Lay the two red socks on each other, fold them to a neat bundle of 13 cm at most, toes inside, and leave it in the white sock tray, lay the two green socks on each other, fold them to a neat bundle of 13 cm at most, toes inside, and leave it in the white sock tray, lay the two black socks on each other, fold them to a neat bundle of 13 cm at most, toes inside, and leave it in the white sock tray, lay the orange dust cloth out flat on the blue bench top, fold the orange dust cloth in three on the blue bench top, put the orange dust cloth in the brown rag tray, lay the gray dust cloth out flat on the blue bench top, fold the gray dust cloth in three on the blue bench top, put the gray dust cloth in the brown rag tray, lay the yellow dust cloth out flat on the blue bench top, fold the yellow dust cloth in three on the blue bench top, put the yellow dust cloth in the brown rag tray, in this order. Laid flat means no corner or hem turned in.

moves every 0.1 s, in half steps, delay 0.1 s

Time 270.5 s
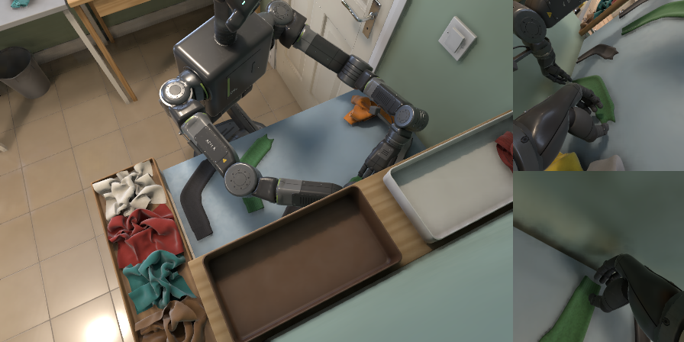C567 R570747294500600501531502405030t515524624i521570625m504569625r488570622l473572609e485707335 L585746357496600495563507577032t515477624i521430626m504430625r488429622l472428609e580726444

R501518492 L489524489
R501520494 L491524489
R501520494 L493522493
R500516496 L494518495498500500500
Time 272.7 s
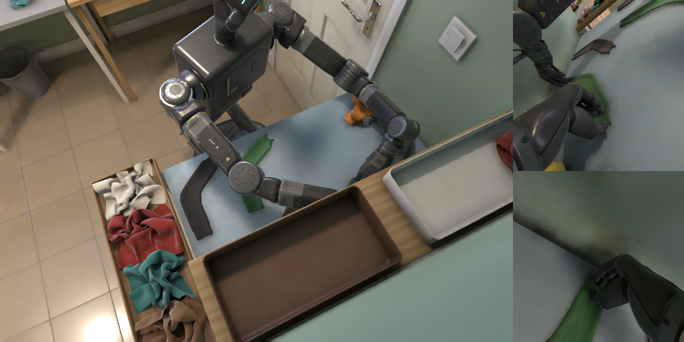C567 R571755291500600502532502405014t515531625i521561625m504559625r488557622l473561609e487710337 L583755354496600494563507577014t515471625i521444625m504440625r488441622l472438609e577729443

Rt500506499i500496500m500495500r500494500l500495500 Lt500494500i500505500m500505500r500506500l500505500
Rt500507499i500495500m500495500r500495500l500495500 Lt500493500i500505500m500505500r500506500l500505500
Rt500507499i500495500m500495500r500494500l500495500 Lt500493500i500506499m500505500r500506500l500505500
Ri500495500m500495500l500494500 Lt500492500i500505499m500505500r500506500l500505500
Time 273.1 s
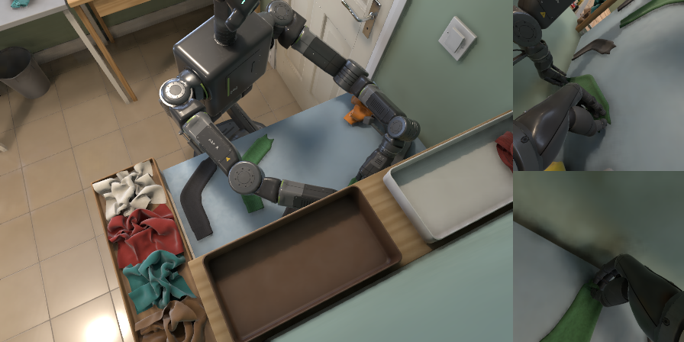C567 R571755291500600502531502405004t515536624i521557625m504554626r488551622l472556609e487710337 L583755354496600494563507577004t515466625i521449626m504446626r488447622l472444609e577729443

Rt500505500i500495500m500494500l500494500 Lt500492499m500506500r500505499l500505500
Rt500502500i500495500m500494500 Lt500491499m500506500l500505500
Rt500501500i500494499m500495499 Lt500491499
Rt500505499i500495499 Lt501491499
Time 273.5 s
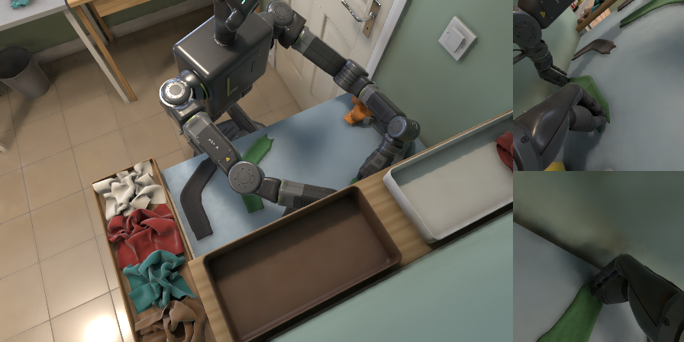C567 R571755291500600501531501405000t515536625i521552626m503550627r488547622l472549609e487710337 L583755354496600494563507577000t514461626i521451625m504452626r488453621l472451609e577729443

Rt501517495i499492497m501494497 Lt502485495i499507497m500504498
Rt503528489i498487494m501492495 Lt503472489i498513494m501507496
Rt504535484i498483492m502489494 Lt505465483i497518491m501509494
Rt504535484 Lt505466484m501508495
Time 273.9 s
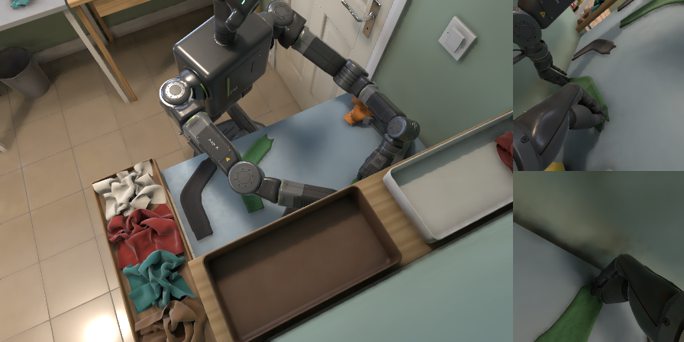C567 R571755291500600501531501405000t515537626i521550626m503549626r488547622l472549609e487710337 L583755354496600494563507577000t513458625i521453625m504454625r488453621l472451609e577729443

hold
hold
hold
R496504504 L498500500
R495504506 L496500498
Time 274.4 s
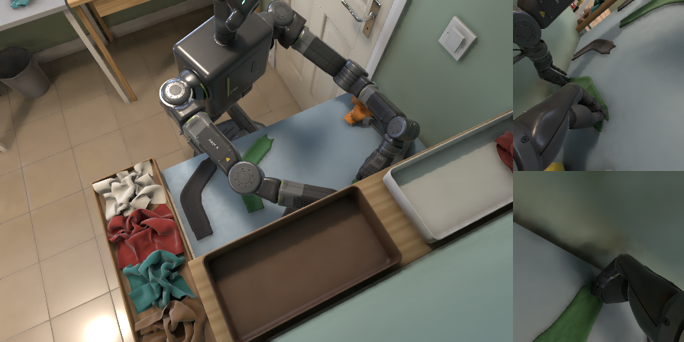C567 R571755291500600501531501405000t515538625i520551626m508550627r488547622l472549609e486710337 L583755354496600494563507577000t513453624i522451625m503454625r488453621l472451609e577730443

R495504506 L494498495
R495504508
R495504508 L494500497
R495504508 L494500497
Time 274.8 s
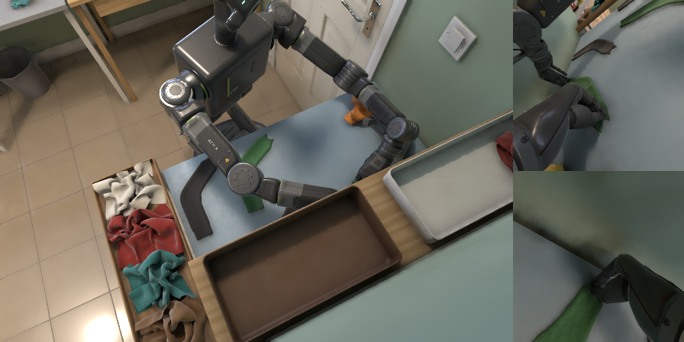C567 R571755292500600501531501405000t515538625i520552626m508550627r488547622l472549609e486710337 L582755353496600494563507577000t513453624i522451625m503454625r488453621l472451609e577729442

R495504508 L494498497
R495504508 L496498498
R495504508 L496500498
L496500498
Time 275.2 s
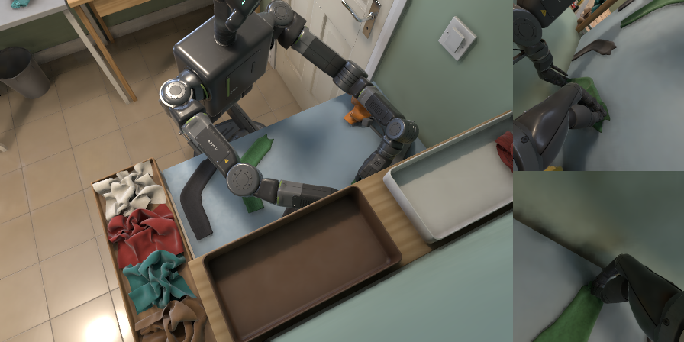C567 R570755293500600501531501405000t515538625i520552626m508550627r488547622l472549609e485710336 L581755353496600494563507577000t513452624i522451625m503454625r488453621l472451609e577729442

R493504505 L496498498
R495504506 L496498498i496517492
hold
R496504504
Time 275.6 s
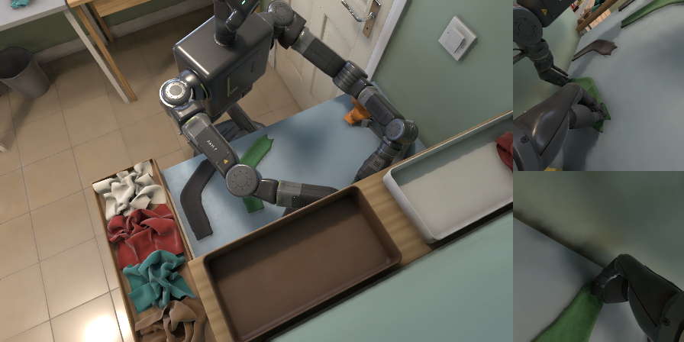C567 R570755294500600501531501405000t515538625i520552626m508550627r488547622l472549609e484711336 L581755352496600494563507577000t513452624i523451625m503454625r488453621l472451609e577729441

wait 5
Lt505477489i496514494m502505497r500498501l500498500
Lt503494496i498503498m501496499r499493501l499492501
L500500502500500502500t503509500i499487501m500484501r499482502l499481501
Lt501520501i498484501m500485501r500486500l500486500
